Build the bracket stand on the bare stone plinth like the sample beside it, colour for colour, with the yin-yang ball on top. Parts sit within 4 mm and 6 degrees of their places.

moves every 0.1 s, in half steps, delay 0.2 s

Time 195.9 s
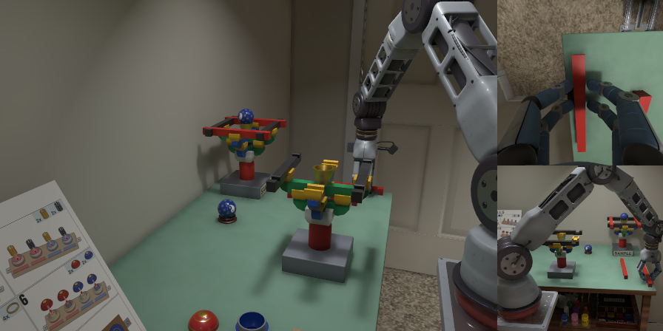C519 R585614541500600500463500407018t518483647i518518646m482518646r482482646e593490470

Ri500500499m500501500r500501500
Rt500507497i500490497m500492497r500508497
Rt500514494i500482493m500484493r500516493
Rt500518492i500476489m500476489r500523489
Rm500478490
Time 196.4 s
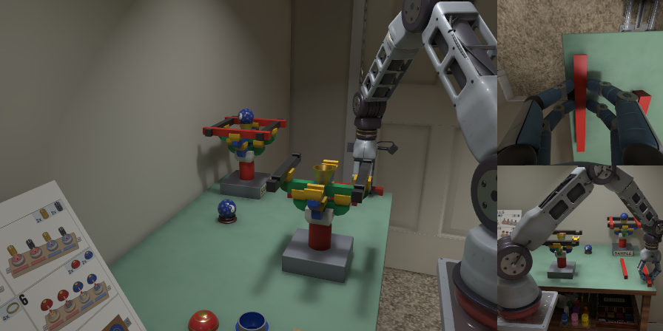C519 R585614541500600500463500407015t518485647i518517646m482516647r482485647e593490470

Rt500516493
hold
Rr500521491
hold
R500490500
R500470500
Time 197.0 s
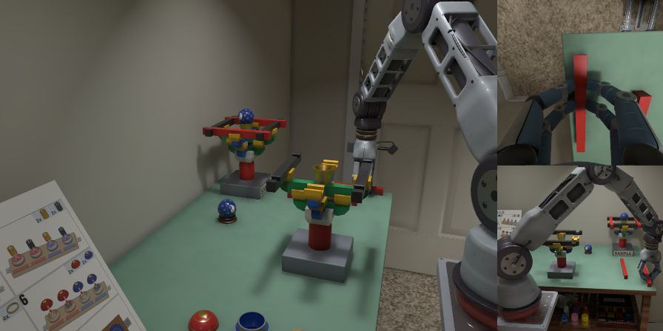C519 R585614541500600500463500407012t518487646i518515646m482515646r482486646e593490470

R495446489
R487424470
R478418445500498500500
R472420428
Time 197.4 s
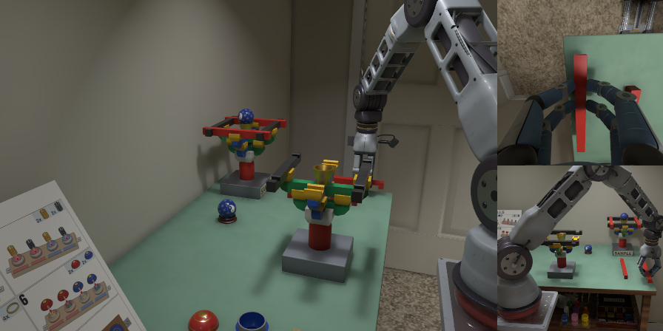C519 R585609541500600500463500407012t518487646i518515646m482515646r482486646e594487467

R469428420
R465432416
R465436412
R464438409
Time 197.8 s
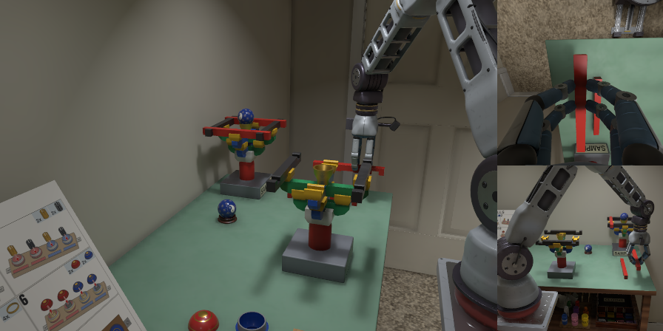C519 R579591526500600501464501407012t518487646i518515646m482515646r482486646e592474453

R464438409500498502500
R462440409
R462442409
R462446409
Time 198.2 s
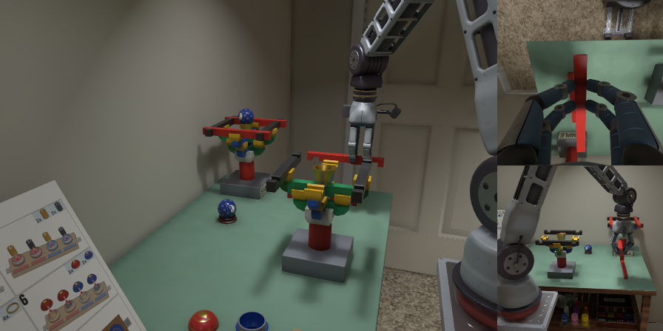C519 R572580510500600501464501407012t518487646i518515646m482515646r482486646e592463435

R462446407498498500500
R462448405
R462450405
R462452405
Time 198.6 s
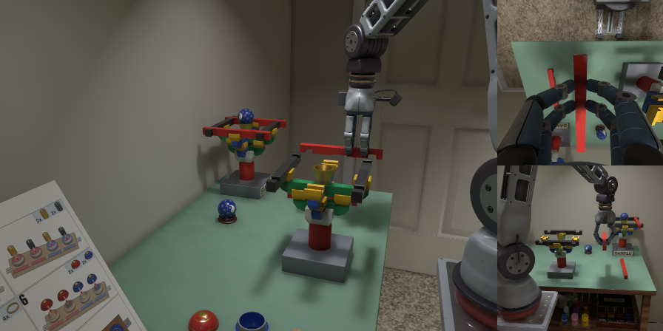C519 R563568489500600501466501406012t518487646i518515646m482515646r482486646e593456416

R460456405
R460464405
R467478418498498502500
R477496439
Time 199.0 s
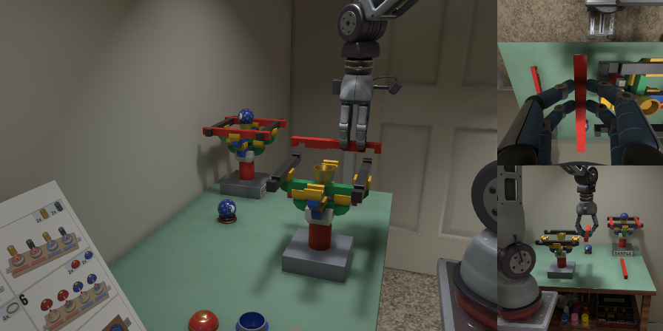C519 R556559470500600501466501406012t518487646i518515646m482515646r482486646e598453399

R486508466
hold
R498502498
hold
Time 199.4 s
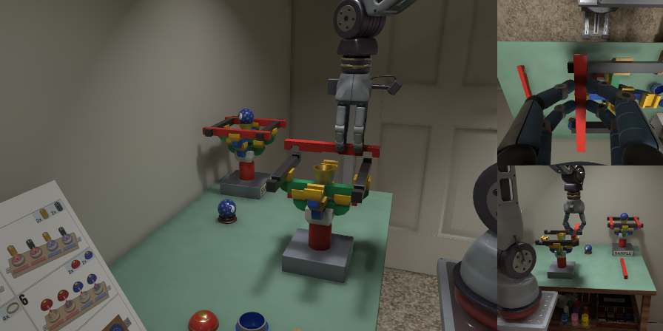C519 R551558459499600500466500406012t518487646i518515646m482515646r482486646e602453391

hold
R500512502
R500522500
R500526500500502500500
R500522498
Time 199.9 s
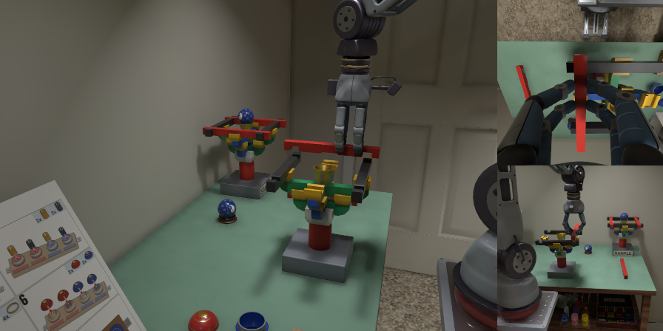C519 R551558459499600500466500406012t518487646i518515646m482515646r482486646e602453391

R500524500
R500526500
R500520500
hold
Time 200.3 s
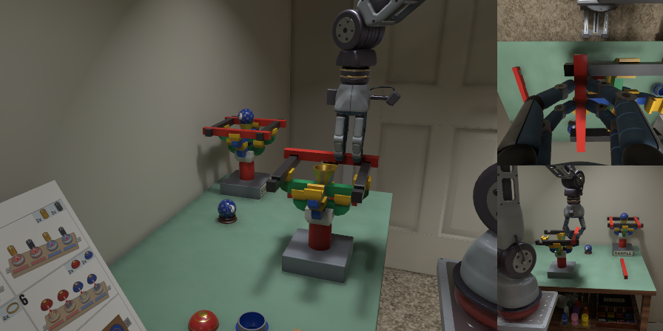C519 R551564459499600500466500406012t518487646i518515646m482515646r482486646e600453394

hold
hold
hold
Rt500509496i500487495m500487495r500512495
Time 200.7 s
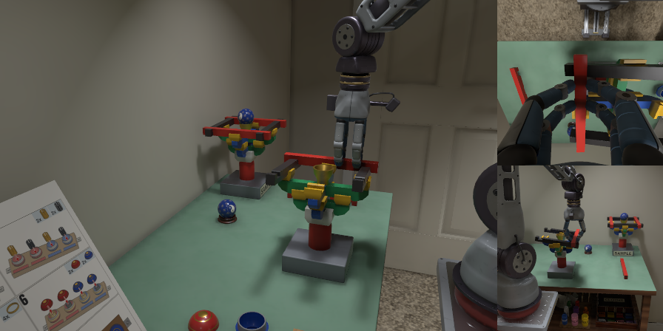C519 R551566459499600500466500406012t518487646i518515646m482514646r482486646e600453395

Rt500501500i500499500m500499500r500501500
Rt500499500i500501500m500501500r500499500
hold
Rt500499500i500500499m500501500
Ri500501500r500499500
Rt500496500i500504500m500504500r500496500
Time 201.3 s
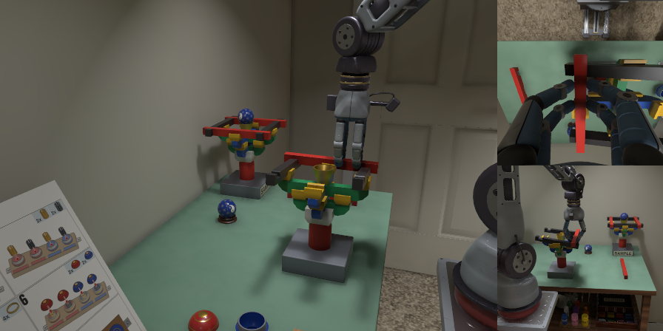C519 R551566459499600500466500406016t518485647i518517647m482516646r482484646e600453395

Rt500491499i500508500m500507500r500492500
Rt500493499i500506500r500491500
Rt500496500i500503500m500503500r500491500
Rm500501500r500498500
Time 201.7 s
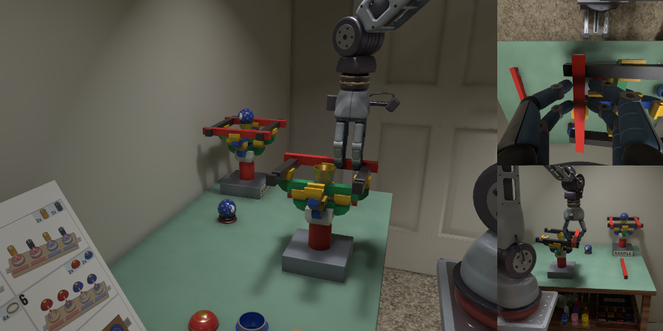C519 R551566459499600500466500406023t518481647i518520646m482519646r482481646e600453395

Ri500499500
Rr500503500
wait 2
R500482500
R501464506t500498500i500502500m500502500r500498500
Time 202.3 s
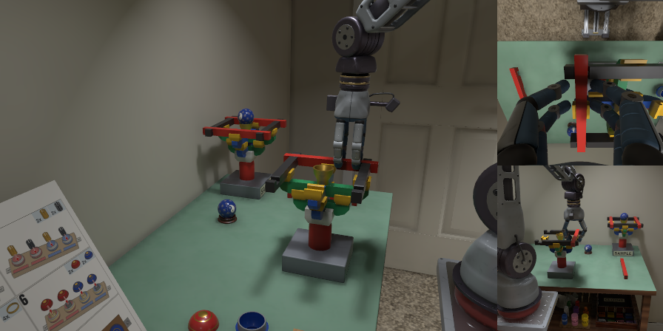C519 R551566459499600500466500406030t518477647i518523646m482523647r482477646e599453395

R505454531i500503500m500503500
R507464561t500498500
R511494588
R515528600
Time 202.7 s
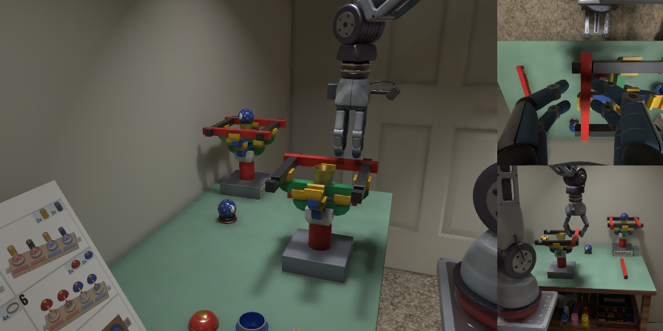C519 R552559462499600500466500406033t518475647i518525646m482525647r482476646e601453393

R515554604
R515564600502500498500
R514570596
R514572592
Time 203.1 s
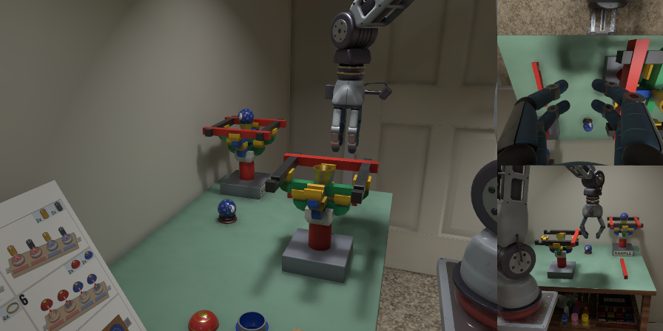C519 R554565482499600500466499406035t518475647i518526646m482526647r482475646e594455407

R512576592
R512578590
R511582586
R511582584
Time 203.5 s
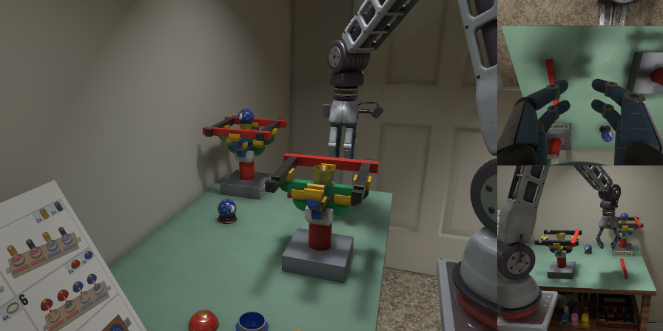C519 R557580501499600500466500406035t518475647i518526646m482526647r482475646e587461427

R510586578
R510584570
R507572549
R505552529
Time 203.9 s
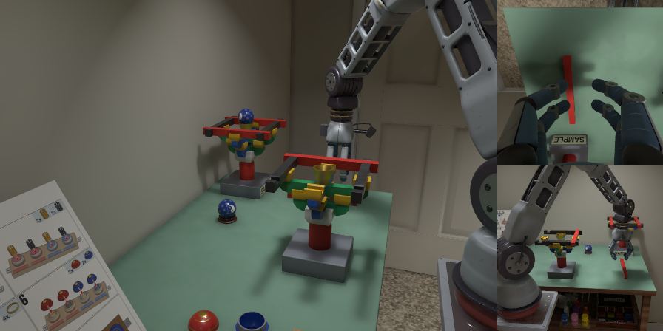C519 R559596517499600500466500406035t518475647i518526646m482526647r482475646e583471447

R501528512
hold
R500500500500500500500
hold
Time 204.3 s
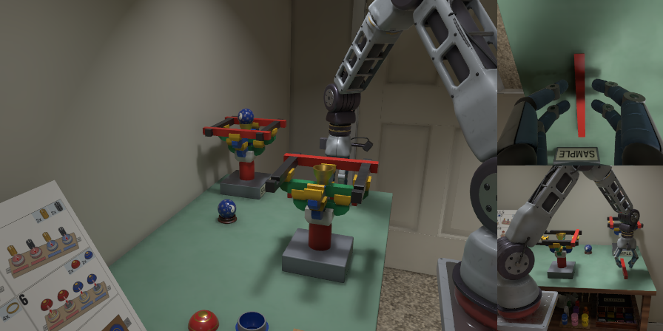C519 R560606523499600500466500406035t518475647i518526646m482526647r482475646e582479456

hold
R500516500t500503500i500497500m500497500r500502500
R500534498t500504499i500495499m500495499r500504499
R500544498t500501500i500499500m500499500r500500501
R500538498t500502500i500498500m500498500r500501500
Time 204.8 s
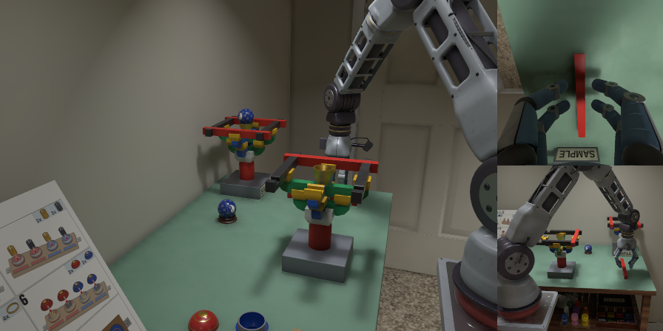C519 R560606523499600500466500406034t518475647i518525646m482525647r482475646e582479457

R500524500t500506498i500492498m500492498r500507498
Rt500500501i500499500m500499500r500501500
Rt500498501i500501501
Rt500499501i500502501m500501501r500498501
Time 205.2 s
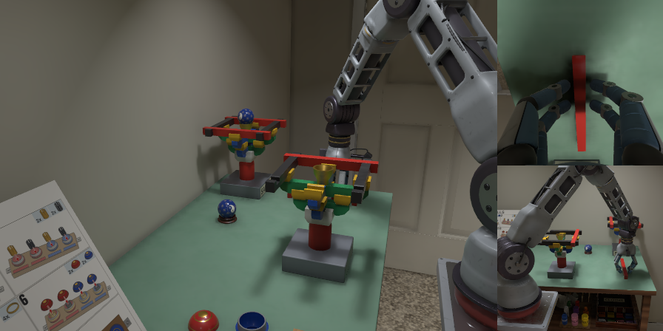C519 R560614522500600500466500406026t518479646i518522646m482521646r482478646e580483461

Rt500505500i500497501m500497501r500503501
hold
Rt500506500i500495500m500495500r500504500
Rt500505500i500495500m500495500r500505500
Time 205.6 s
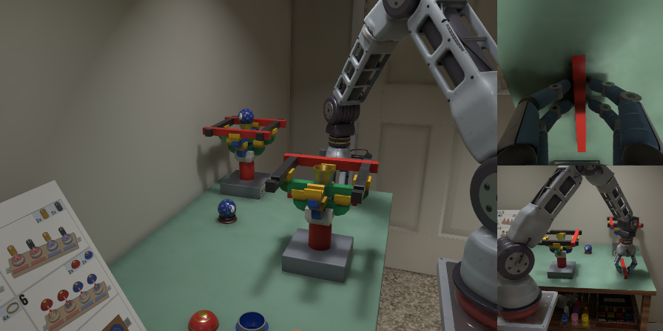C519 R560614522499600500466500406025t518480647i518521646m482520646r482479646e580483461

Rt500505500i500495500m500495500r500505500
Rt500500499i500499500m500499500r500505500
Rt500503499i500497499m500497499r500502499
Rt500508497i500488496m500489496r500510496
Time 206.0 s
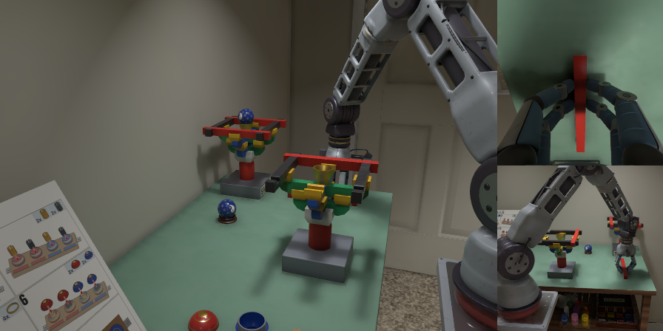C519 R560614522499600500466500406015t518485647i518517647m482516647r482484647e580483460

Rt500515494i500480491m500480491r500518492
Rt500518492i500475488m500476488r500523489
Rt500517492
Ri500477489m500478489
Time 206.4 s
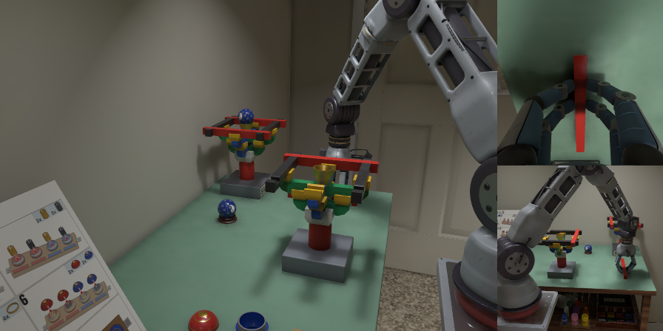C519 R560614522499600500466500406013t518486647i518515647m482514647r482485646e580483461

Rm500478490
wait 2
R500478500
R500454500
R498422496
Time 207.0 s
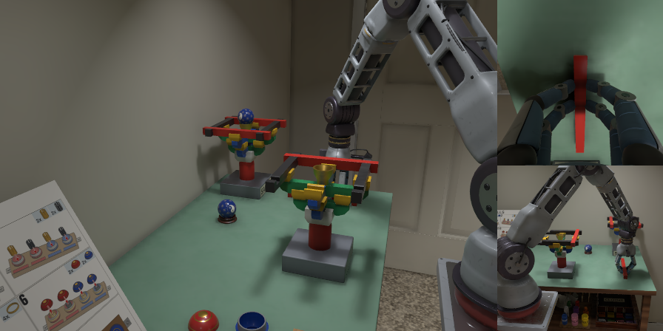C519 R560614522500600500466500406012t519487646i518515646m482514646r482486646e580483461

R495404487
R493390471
R491392457
R486400442
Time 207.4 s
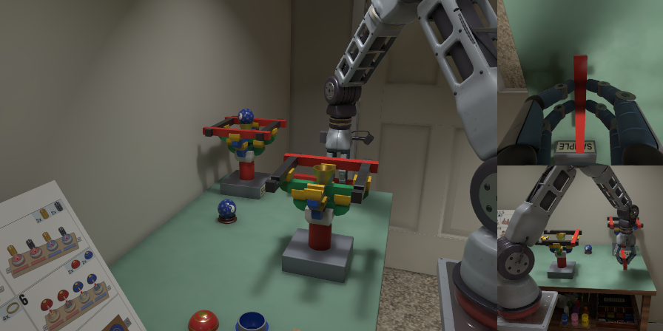C519 R560598521499600501466500406012t519487646i518515646m482514646r482486646e582476453

R484408430
R481416419
R481422413
R480432409498498500500
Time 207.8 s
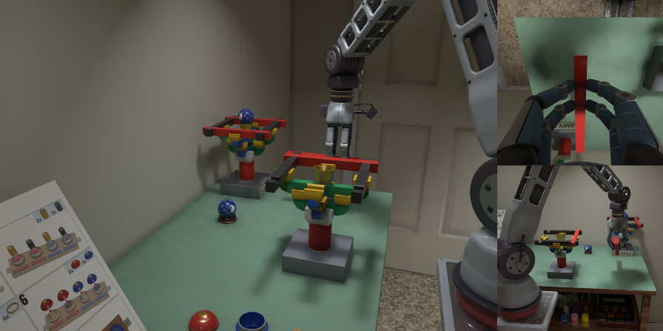C519 R557578508500600501466501406012t519487646i518515646m482514646r482486646e585465437

R478438403
R477444401
R475448397
R475454395
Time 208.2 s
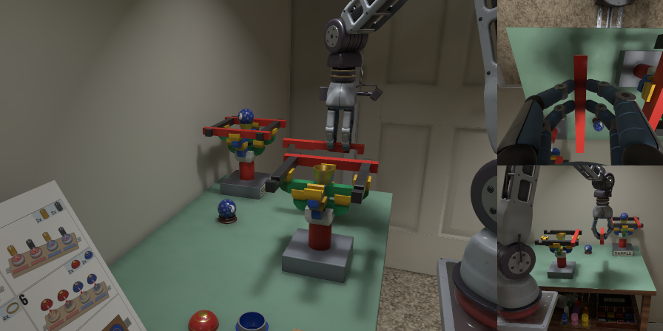C519 R553566492500600501466500406012t519487646i518515646m482514646r482486646e590457418

R476458393
R476464391
R474468390
R474474388
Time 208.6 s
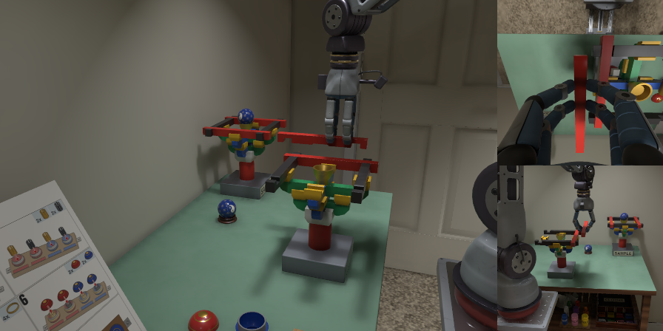C519 R548555469500600501466501406012t519487646i518515646m482514646r482486646e596453400

R474480388
R472488386
R472496386
R474512390
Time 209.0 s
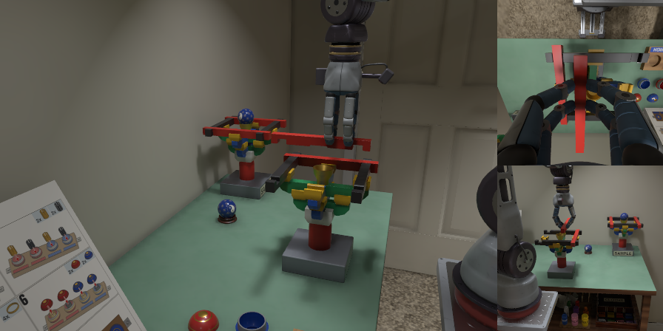C519 R543551446500600501466501406012t519487646i518515646m482514646r482486646e606453387

R477526401498498502500
R482536430
R488536460
R494526485
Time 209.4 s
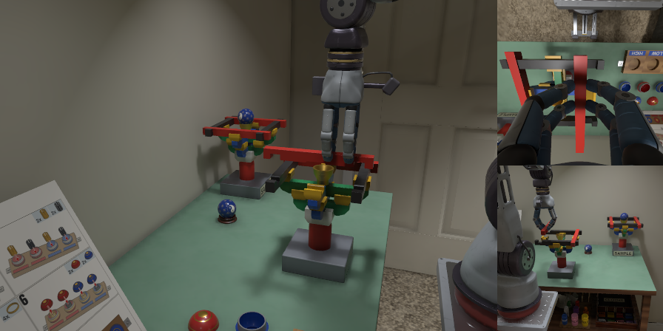C519 R538554425500600501467500406012t518487646i518515646m482514646r482486646e614453384

hold
hold
hold
R500510498
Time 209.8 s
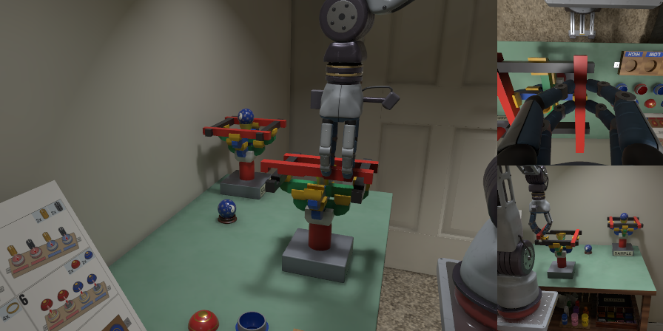C519 R537558422499600500467500406012t519487646i518515646m482514646r482486646e614453385

R500522496
R500526498
R500524500
R500524502
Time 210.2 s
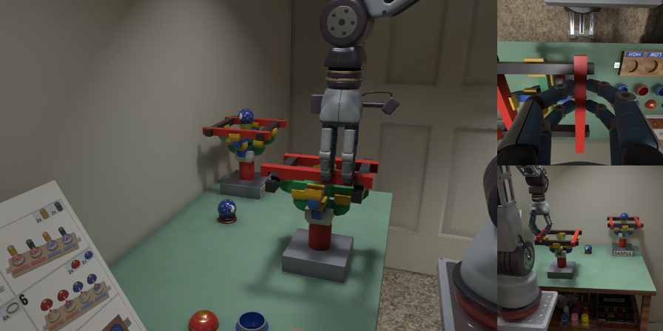C519 R537560422499600500467500406012t519487646i518515646m482514646r482486646e613453385

R500526500
R500518500
hold
R500500500502500500500
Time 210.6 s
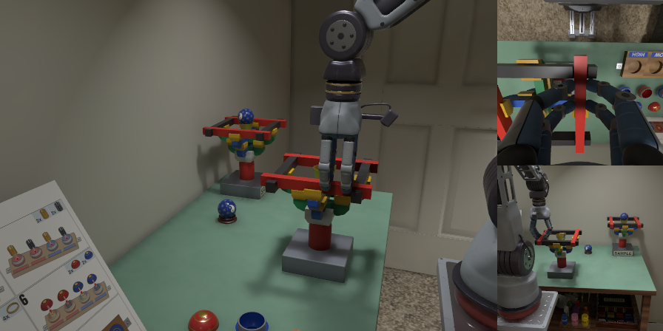C519 R537566422499600500467499406012t519487646i518515646m482514646r482486646e610453387

hold
R500500500
hold
Rt500508497i500488496m500489496r500511496
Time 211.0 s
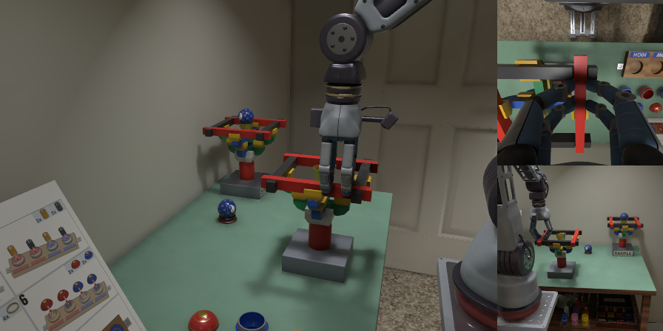C519 R537566422499600501467500406012t519487646i518515646m482514646r482486646e610453387

Rt500501500i500499500m500499500r500501500
Rt500499500i500501500m500501500r500499500
hold
Rt500499499i500500499m500500499r500499499
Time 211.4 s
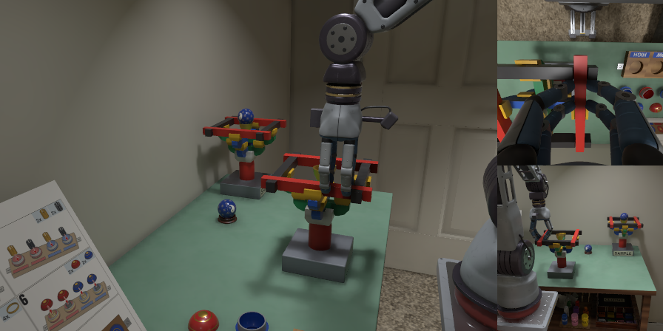C519 R537566422499600501467500406014t519486647i518516647m482515647r482485647e610453387

Ri500501500m500501500
Rt500495500i500505500m500505500r500495500
Rt500491500i500508500m500507500r500493500
Rt500493500i500506500
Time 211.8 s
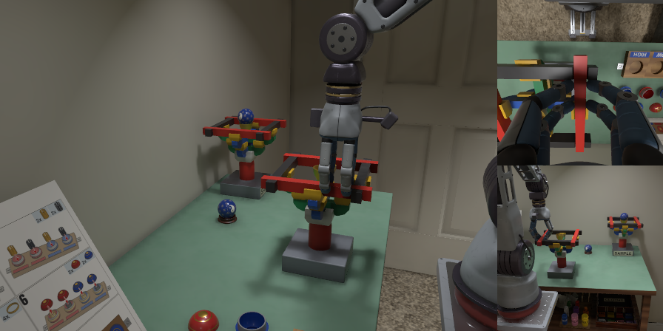C519 R537566422499600501467500406017t519484646i518517647m482516646r482483646e610453387

Ri500502500r500497500
hold
hold
hold
hold
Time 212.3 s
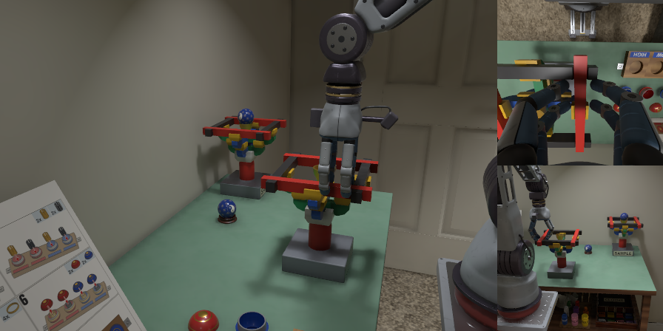C519 R537566422499600501467500406030t519477646i518523647m482523646r482477646e610453387

R500484500
R498466504
R483452524
R465450548500502500500t500498500i500503500m500502500r500498500
R446460571t500494500i500506500m500506500r500494500
R438474584t500491500i500509500m500509500r500491500
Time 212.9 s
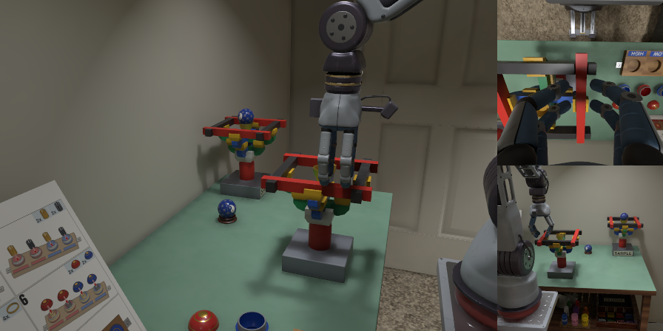C519 R536560423499600501467500406030t518477646i518523647m482523646r482477646e611453386

R434488591t500489500i500511500m500511500r500489500
R433494593500502500500
R432502591
R432508591
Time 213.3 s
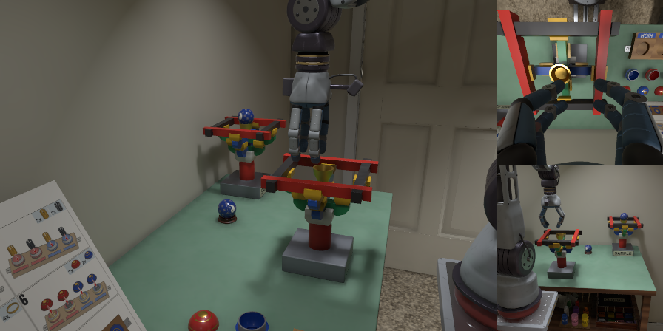C519 R524554439499600500466500406046t518468646i518531647m482531647r482469646e598453393

R432514591
R434520591m500501500
R436526590502502500500
R436532588
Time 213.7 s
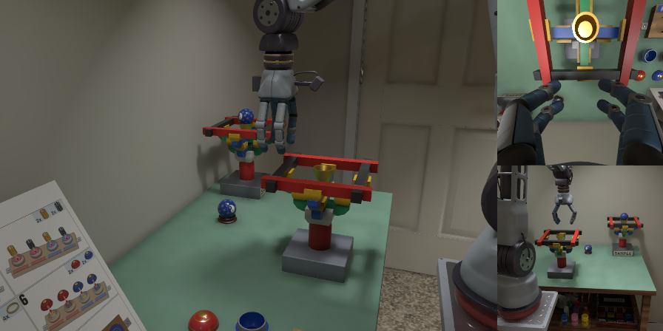C519 R511555457499600500465500406055t518464646i518535647m482535646r482465646e581456406

R436540586
R439548582
R443558578500502500500
R448568573
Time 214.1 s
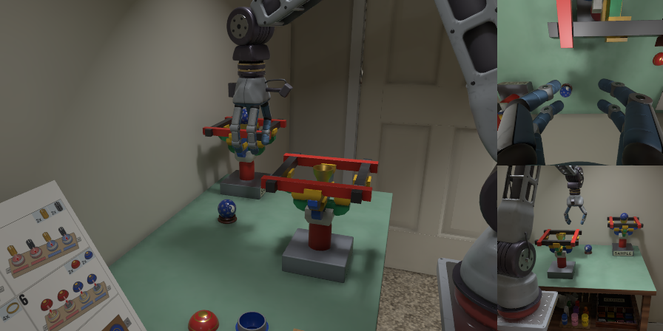C519 R498561475500600500465500406056t518464646i518536647m482536646r482465646e566464420

R453580563
R460588554
R469596541
R479596528
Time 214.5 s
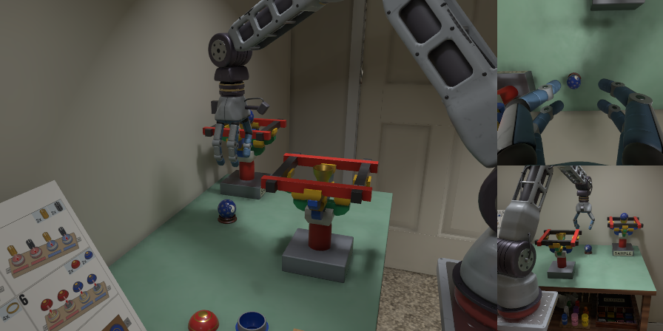C519 R487574490500600500464500407056t518464646i518536647m482536646r482465646e553476433

R488578515502502502500
R495556508
R500528502
R500512500500500500500
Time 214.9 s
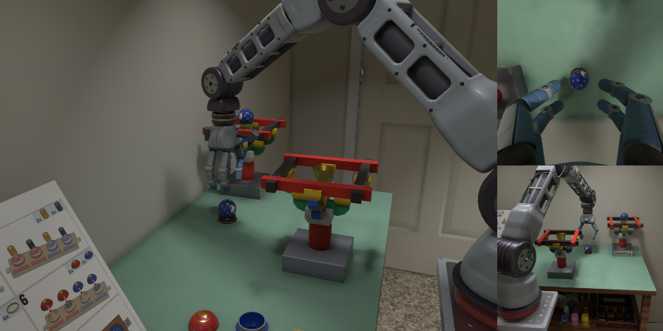C519 R482593496500600500464500407056t519464646i518536647m482536646r482465646e545486441

hold
hold
R500514500t500503500i500498500m500497500r500502500
R500532500t500504500i500494499m500494499r500505500
